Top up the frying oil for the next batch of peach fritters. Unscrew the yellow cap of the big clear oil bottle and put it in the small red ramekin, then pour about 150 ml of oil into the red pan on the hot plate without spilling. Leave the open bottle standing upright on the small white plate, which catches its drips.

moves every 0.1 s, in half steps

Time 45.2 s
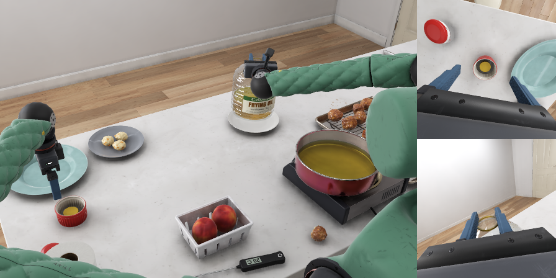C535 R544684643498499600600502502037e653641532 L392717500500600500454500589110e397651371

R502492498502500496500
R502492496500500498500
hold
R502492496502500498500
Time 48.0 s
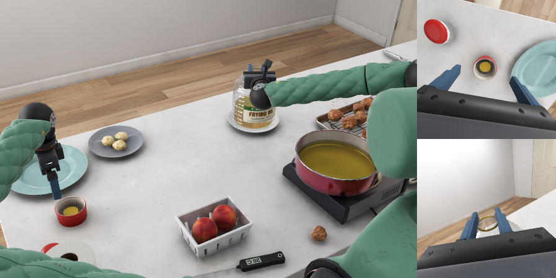C535 R544694643499500600600500501037e651647532 L392717500500600500454500589110e397651372

hold
hold
R502496498500500500538
hold
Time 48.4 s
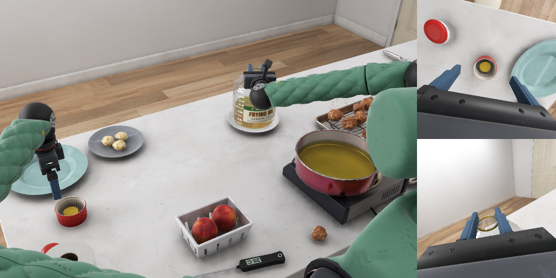C535 R544694643499499600600500501044e651647532 L392717500500600500454500589110e397651372

R500496498
hold
R502500496500500500512
R504494486
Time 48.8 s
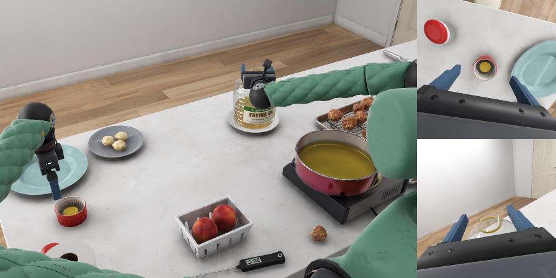C535 R544694642499499600600500501087e651647532 L392717500500600500454500589110e397651372

R503486470498500500517
R503472448
R503456428500500500506
R503446422e516480496
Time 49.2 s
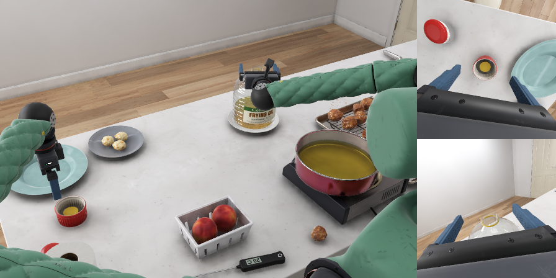C535 R544688631499500600600500501110e656644532 L392717500500600500454500589110e397651372

R501438420e512470496
R501436426
R501438432
R501450448
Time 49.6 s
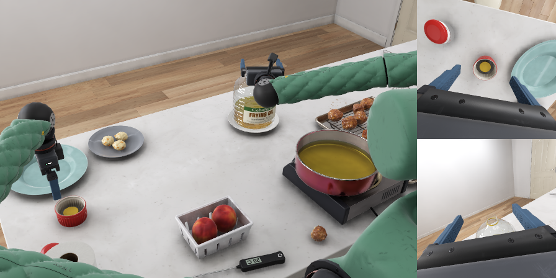C535 R544676616498500600600500502110e662637530 L392717500500600500454500589110e397651372

R503462462
R504478480
R502490492
R502496498
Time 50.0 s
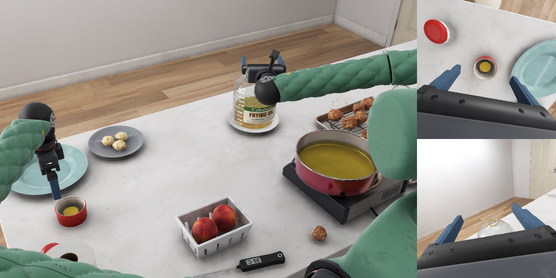C535 R544673613499500600600500501110e664635529 L392717500500600500454500589110e397651372

hold
hold
hold
hold
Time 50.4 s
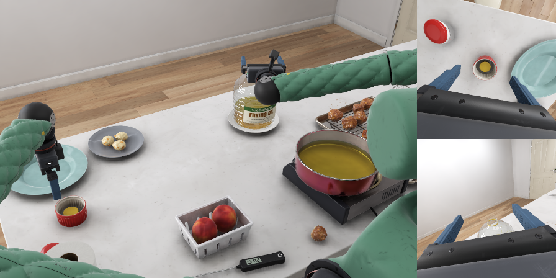C535 R544672613499500600600500501110e664635529 L392717500500600500454500589110e397651372

R504498498
hold
hold
hold
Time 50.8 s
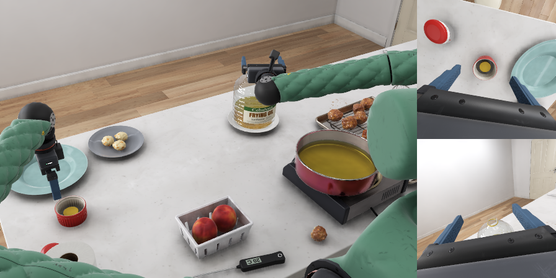C535 R545673613499500600600500501110e664635529 L392717500500600500454500589110e397651372

hold
hold
hold
hold
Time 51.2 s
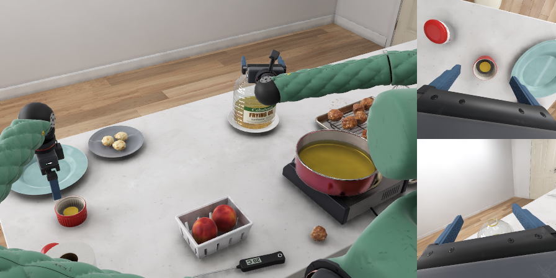C535 R544673613499500600600500501110e664635529 L392717500500600500454500589110e397651372

hold
hold
hold
hold
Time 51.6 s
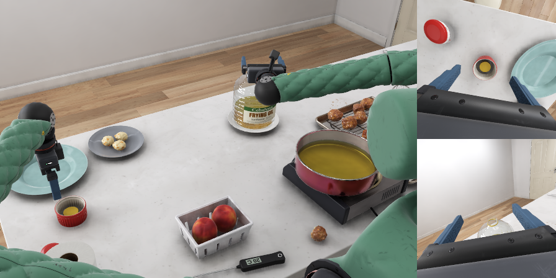C535 R544673613499500600600500501110e664635529 L392717500500600500454500589110e397651372

hold
hold
hold
